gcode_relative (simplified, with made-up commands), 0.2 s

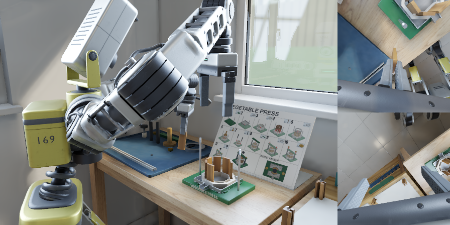R 330 -301 404, 0 0 -100, 0 100 0, 110. L 418 160 204, -10 4 -99, -55 -83 2, 7. Base. Camera 42 -881 535, 28 93 -22, 96 -29 -2

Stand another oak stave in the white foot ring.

T2 G91 G1 X22.0 Y-41.5 Z3.6 A0.6 B0.1 C3.2 S0.0
